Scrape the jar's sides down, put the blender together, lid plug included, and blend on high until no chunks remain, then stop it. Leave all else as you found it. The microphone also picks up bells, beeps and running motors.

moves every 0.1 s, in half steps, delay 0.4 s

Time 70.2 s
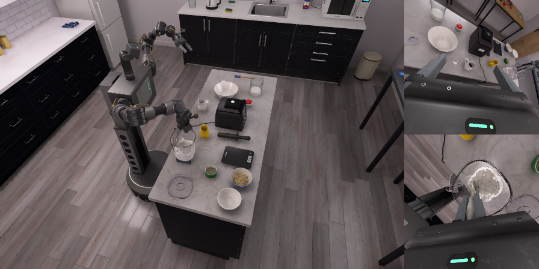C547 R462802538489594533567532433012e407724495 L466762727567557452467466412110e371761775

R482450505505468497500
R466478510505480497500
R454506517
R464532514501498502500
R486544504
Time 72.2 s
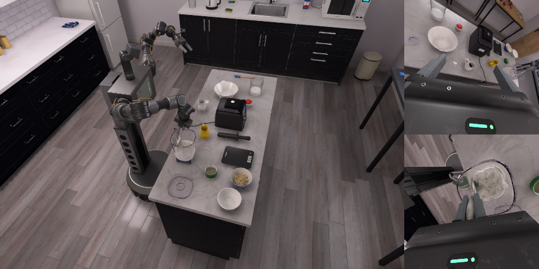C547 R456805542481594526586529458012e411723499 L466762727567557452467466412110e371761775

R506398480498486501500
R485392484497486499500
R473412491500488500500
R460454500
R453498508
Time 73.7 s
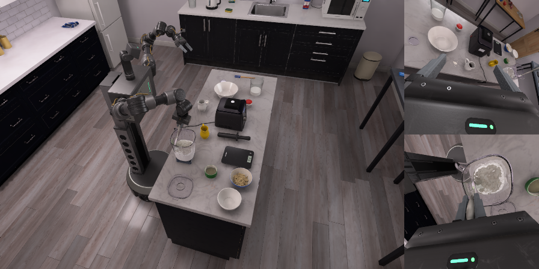C547 R453794538478595524591529470012e407717501 L466763727567557452467466412110e371761775

R500534500
R500536500
R500540500
R503538498500496504500
R522508491505484504500
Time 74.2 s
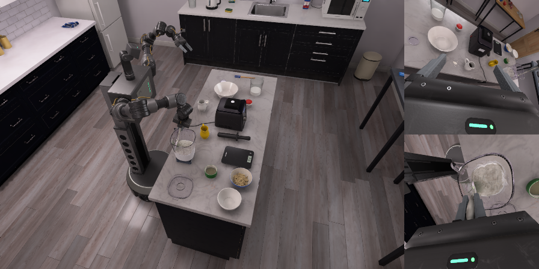C547 R454801538478594524591529470012e410721499 L466762727567557452467466412110e371761775

R541472483507470503500
R538452485504462500500
R518452495499460498500
R500456504494458499500
R495458510493458500500
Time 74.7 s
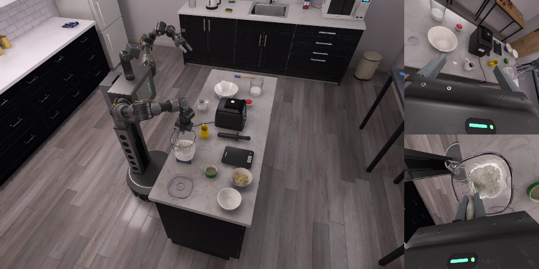C547 R457806537474593525592531477012e413724500 L466762727567557452467466412110e371761775

R494460516491458501500
R494462520492458498500
R491464520493458497500
R486466516496460498500
R482468509498460501500
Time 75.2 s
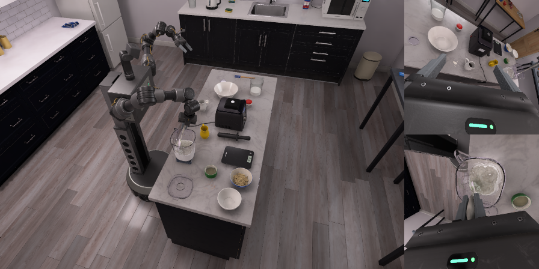C547 R460794537468594511594531512012e418712522 L466762727567557452467466412110e371761775

R483470503501460502500
R489474502505460504500
R492480503505464504500
R496488500505478504500
R497496499501490502500
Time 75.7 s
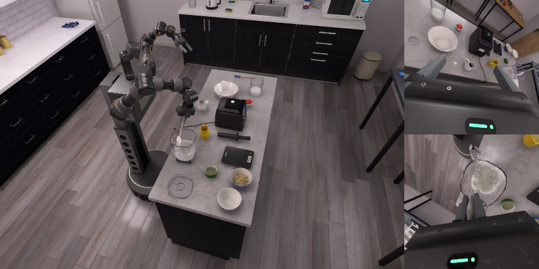C547 R457787541468595498587531540012e415704532 L466762727567557452467466412110e371761775

R499500498
hold
hold
hold
R502492496500516500500
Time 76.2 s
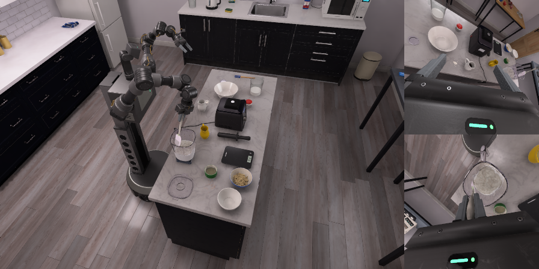C547 R456783541466594493576531557012e413701539 L466762727567557452467466412110e371761775

R504486491499530498500
R506482487499540498500
R505484485497540499500
R504484488497540499500
R500486488496538498500
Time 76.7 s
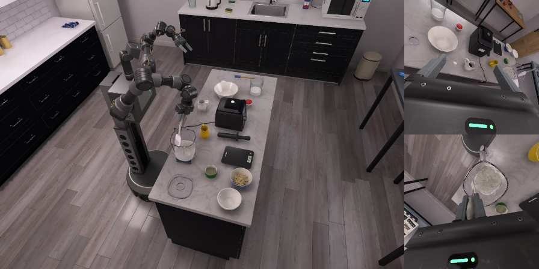C547 R456782541466594495579531553012e413701539 L466762727567557452467466412110e371761775

R479496485499526498500
R458512479e464494440
R463530483500502500500
R486544492
R500552500
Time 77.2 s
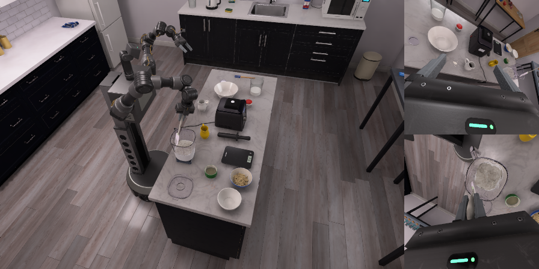C547 R456779537468595505593531522012e412702532 L466763727567557452467466412110e371761775

R506552501
R504542502
R501534502e520524487
R498528501e518522487
R499526498
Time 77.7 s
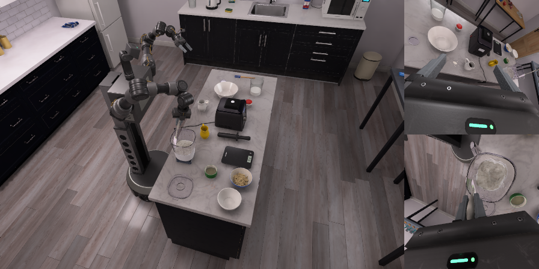C547 R452789535469595506593529521012e410705520 L466762727567557452467466412110e371761775

R500526500
R501526502
R501528502
R500530500
R500532500
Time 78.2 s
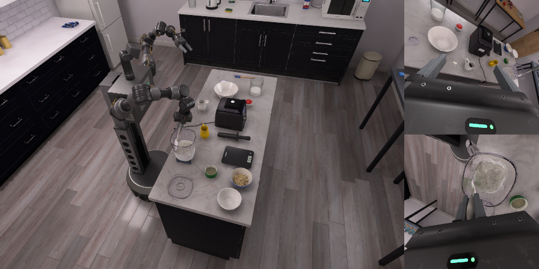C547 R453796536469595506593529521012e413710516 L466762727567557452467466412110e371761775

R500536500
R500538500
R504534502
R523504509
R538470516500498500500
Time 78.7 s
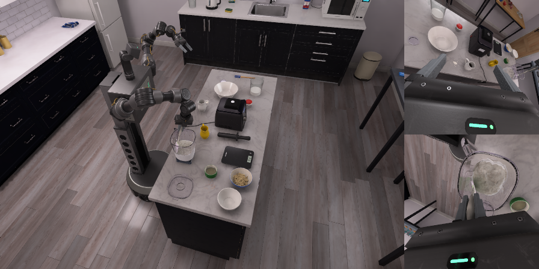C547 R454802536469595505593529521012e416714515 L466762727567557452467466412110e371761775

R531450516504494488500
R510448508510488475500
R493450500515486467500
R487450494516484466500
R487450494515484467500
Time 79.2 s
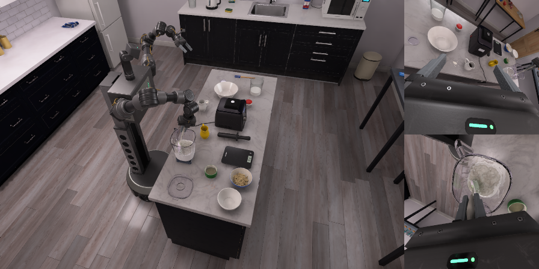C547 R459803538469595505593530522012e420716518 L466762727567557452467466412110e371761775

R490450499515484467500
R493450504515486467500
R490450504515486467500
R488448500515484467500
R494452499516484469500
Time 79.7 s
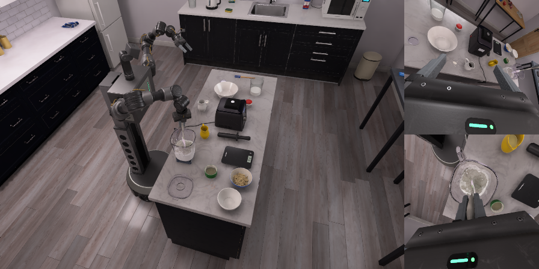C547 R457790538496599515593498537012e401710503 L466762727567557452467466412110e371761775

R525476510511490479500
R552506522
R547532522
R523544514e523514499
R504550502e504520483
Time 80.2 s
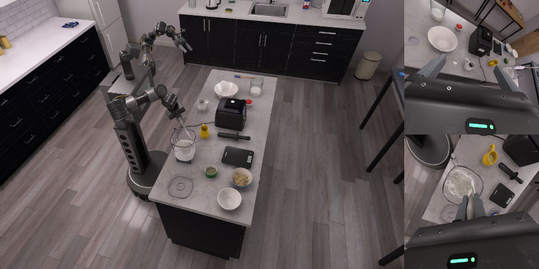C547 R457779539519594528584469545012e386713491 L465762727567557452467466412110e371761775

R495550496
R497544495
R501534497
R504528500
R504526502
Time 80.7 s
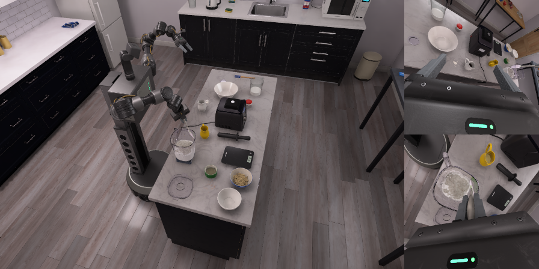C547 R461788542518595526584471546012e393715492 L466762727567557452467466412110e371761775

R501526502
R500526500
R501530497
R502532499
R503536501
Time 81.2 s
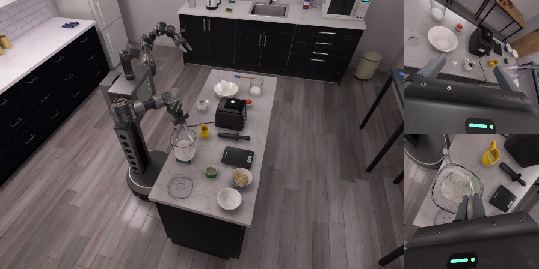C547 R461795541517595526584472546012e395718490 L466762727567557452467466412110e371761775

R501536502
R500538500
R496534498504502495500
R475506490505512497500
R454468487505524497500
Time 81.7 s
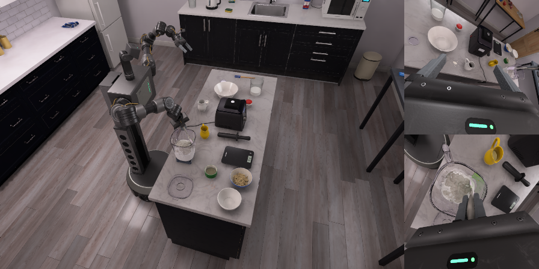C547 R460802541517595527584472546012e396721488 L466762727567557452467466412110e371761775

R458438498501532497500
R480426513494534499500
R500424519493536500500
R509428518496536500500
R511436510498534501500
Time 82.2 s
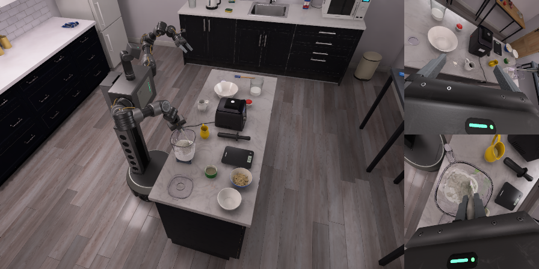C547 R454801539523594526589469534012e388723483 L466762727567557452467466412110e371761775

R511440502503532501500
R509446499507534500500
R509456499509532499500
R506474501504520500500
hold
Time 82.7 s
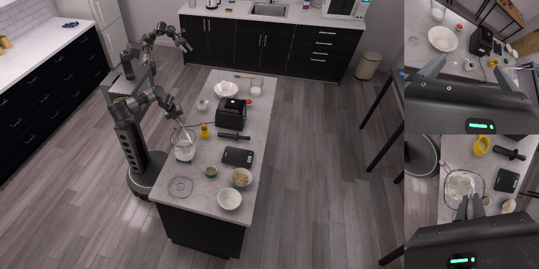C547 R455786542528595516595470510012e387714490 L466763727567557452467465412110e371761775

hold
hold
hold
R499500498
hold
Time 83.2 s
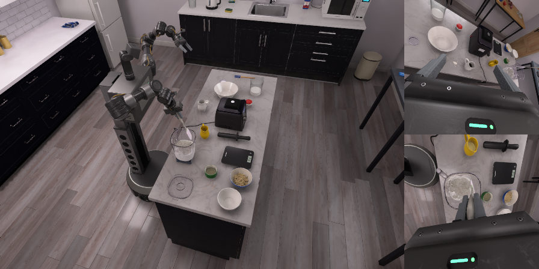C547 R456778542531594514595470492012e385710493 L466763727567557452467466412110e371761775

hold
hold
hold
R527508495499502498500
R551520491e535504514
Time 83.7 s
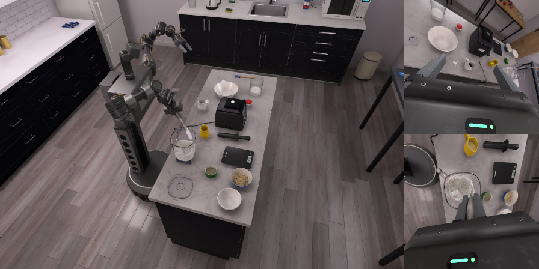C547 R456778542531594514595469492012e385710493 L466762727567557452467466412110e371761775

R545536493500502500500e536510508
R519546497
R502548499
R498550497
R500542496
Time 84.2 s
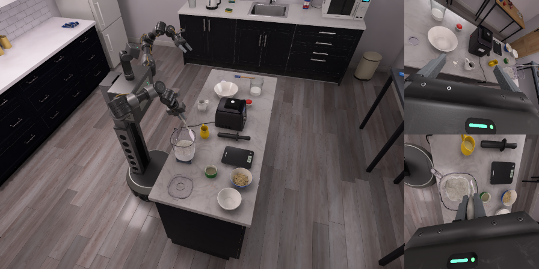C547 R462781541531594514595470492012e388711494 L466762727567557452467466412110e371761775

R502534496
R503528498
R502528499
R502528499
R501526497
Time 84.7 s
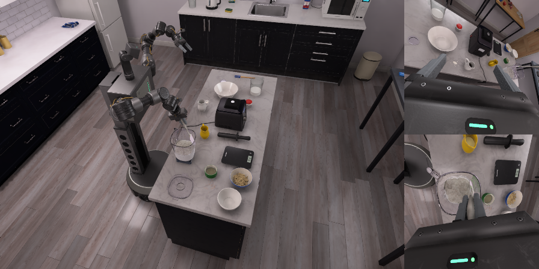C547 R462792541530594515595471491012e393716492 L466762727567557452467466412110e371761775

R501528497
R502530499
R502534499e506512494
R502536499
R500538500
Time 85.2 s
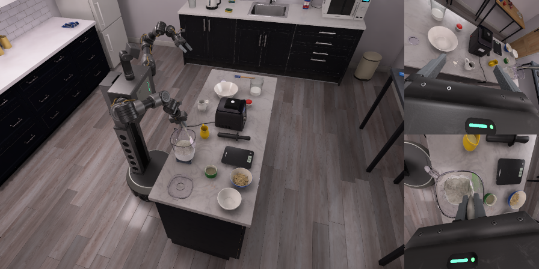C547 R461798541530594514595471491012e395719490 L466762727567557452467466412110e371761775

R496532500
R473502503
R454470506501502497500
R462452503505510508500
R486454500507518522500
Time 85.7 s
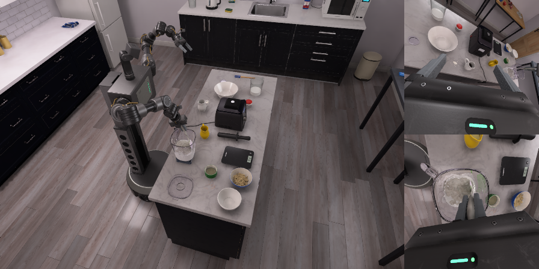C547 R460807541530594514595471491012e398722489 L466762727567557452467466412110e371761775

R508458497509524530500e511472529
R518460498509526530500e519472533
R517460497509528530500e519478530
R512460497509526530500e522482531
R510458496509526530500
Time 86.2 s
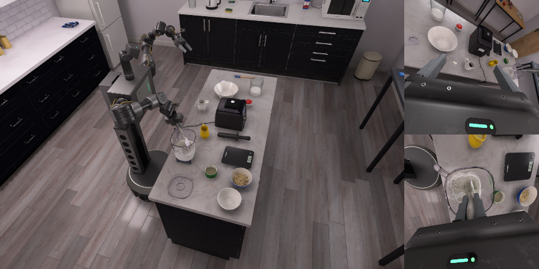C547 R454799541525596515596478483012e393719488 L465762727567557452467466412110e371761775

R512458497511526529500
R513458499511526529500
R513460499509526530500
R513460499509526530500
R508462502508524528500
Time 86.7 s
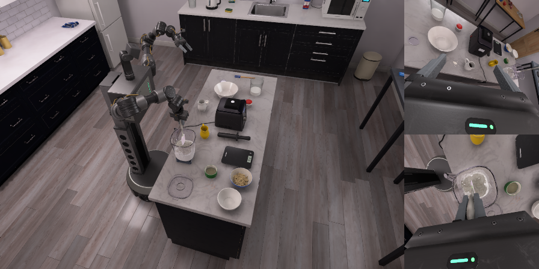C547 R458788541502598520591507459012e399713498 L466762727567557452467466412110e371761775

R481480515506516517500
R458506527
R461530520
R480544506
R496552498503500505500
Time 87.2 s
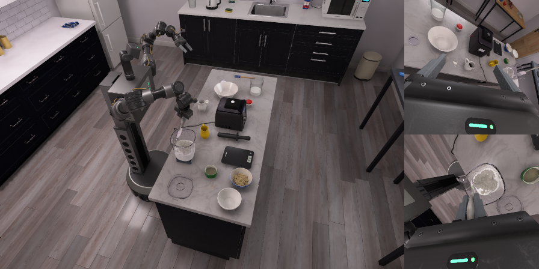C547 R460779542485594529577530443012e405710507 L466763727567557452467466412110e371761775

R504552500
R506542501
R501532502
R498526501
R497524499
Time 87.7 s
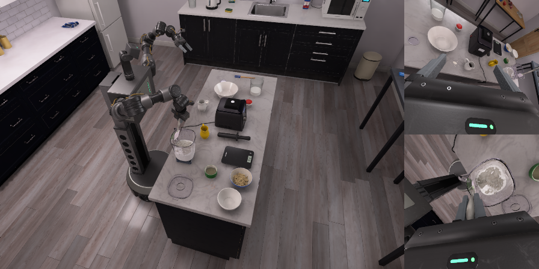C547 R455789543485595528576529442012e405716499 L466762727567557452467466412110e371761775

R499526498
R500528500
R500528500
R500530500
R500532500
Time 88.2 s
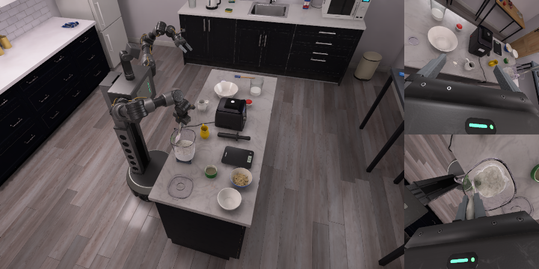C547 R456796543485595528576529443012e407720497 L466762727567557452467466412110e371761775

R500536500
R502538499
R505534497504502502500e510516496
R522504486500514504500
R537468477498528504500
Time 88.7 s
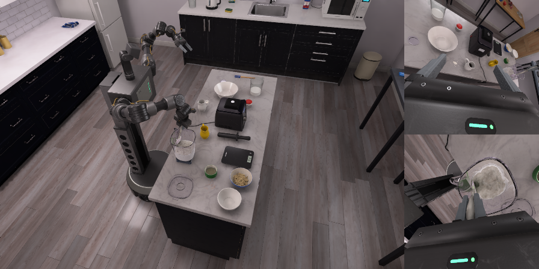C547 R456802542485595528576529442012e408724496 L466762727567557452467466412110e371761775

R529438475498538501500
R506428480502542496500
R489426483504542495500
R481428486504542495500
R482434490502540499500
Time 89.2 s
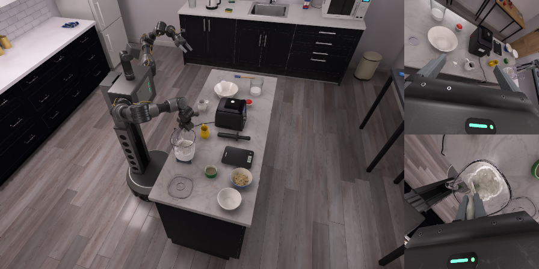C547 R461803539486594530568531434012e410725497 L466762727567557452467466412110e371761775

R486440500501540502500
R490448506499540506500
R491456508497536507500
R493474504496524505500
hold
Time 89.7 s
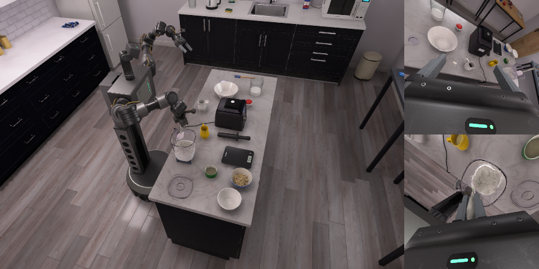C547 R459786536501594534542531415012e398721490 L466762727567557452467466412110e371761775

hold
R502500499
hold
hold
hold
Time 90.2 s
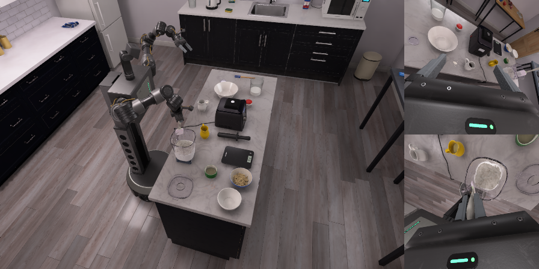C547 R457779537505595532522530407012e395718490 L466762727567557452467466412110e371761775

hold
hold
hold
hold
R490506525500494500500
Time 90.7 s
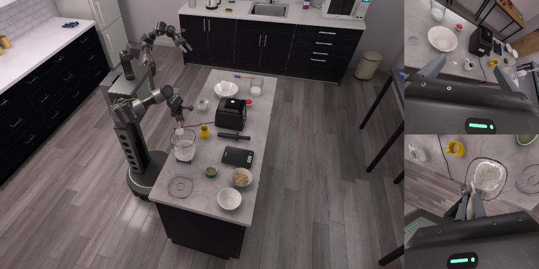C547 R457779537505595532522530407012e395718490 L466762727567557452467466412110e371761775

R482516547500490500500
R485532540500490500500
R495544515e508518490
R500552500
R502550496
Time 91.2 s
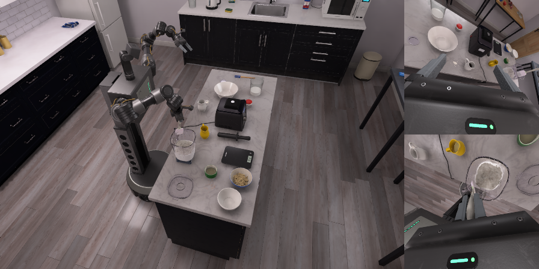C547 R456780541504595532525530408012e395719491 L466762727567557452467466412110e371761775

R501542497
R499532498
R500528500
R500526500
R500526500
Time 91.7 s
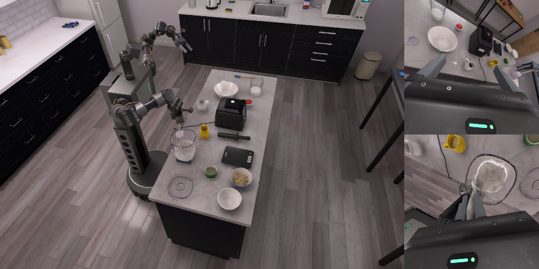C547 R456791542504595531527529408012e398723488 L466762727567557452467466412110e371761775

R499526498
R499528498
R499530498
R500534500
R500536500
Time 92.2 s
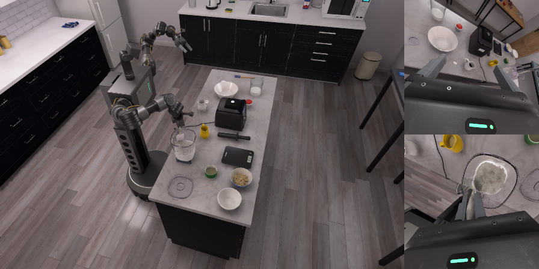C547 R456797542504595531527529408012e399726487 L466762727567557452467466412110e371761775

R501538497
R503534493504498502500
R513504480504486500500
R523468469503472498500e503476517
R528438477500462500500
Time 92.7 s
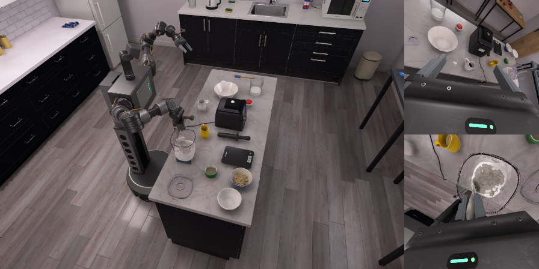C547 R456804541504595531527529408012e400730485 L466762727567557452467466412110e371761775

R524426501496458505500
R517426520494458506500
R509428522495460503500
R501432516498460501500
R493438511502460499500
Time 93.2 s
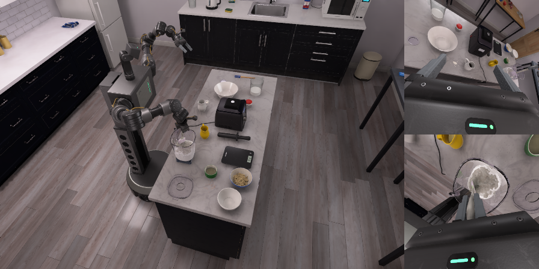C547 R461798537495595532547531417012e404725491 L466762727567557453467466412110e371761775

R489448509505462497500
R485458510507464496500
R468482518505476497500
R457506525
R466532517
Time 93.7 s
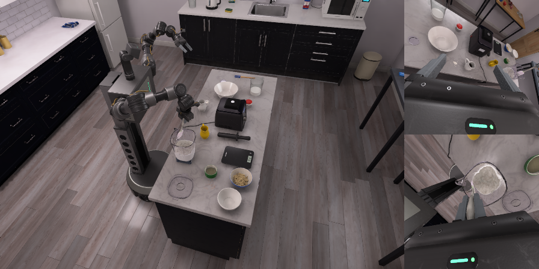C547 R461783541485595528570530435012e408714505 L466762727567557452467466412110e371761775

R485546502
R499552498
R504550500
R503540501
R501532502504500502500
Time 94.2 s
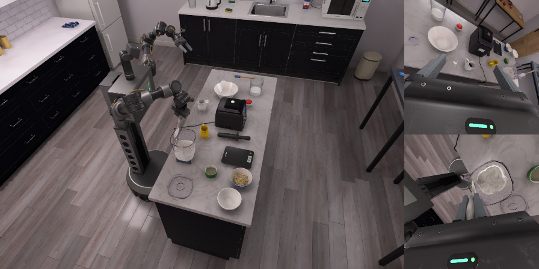C547 R454784544484595527579528446012e404713502 L466762727567557452467466412110e371761775

R500526500
R499526498
R500526500
R500526500
R500528500
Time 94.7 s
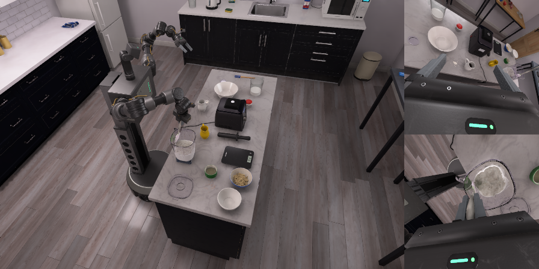C547 R456793544484595527579529446012e407718499 L466762727567557452467466412110e371761775

R502530499e508514495
R502532499
R502534499
R502538499
R505534497
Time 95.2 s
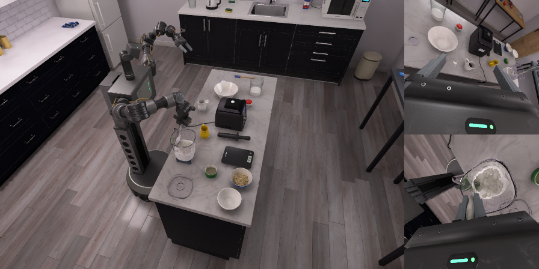C547 R456800543484595528579529446012e409722497 L466762727567557452467466412110e371761775

R521504489
R538470481501504502500
R534458483493514497500
R515466493487526494500
R500476500483532492500
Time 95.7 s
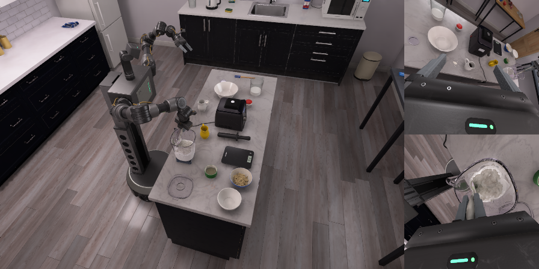C547 R458807542483594528579530446012e412726497 L466762727567557452467466412110e371761775

R496474500482534490500
R497476499481534493500
R498476501481534493500
R498476501481534493500
R498474501481536493500
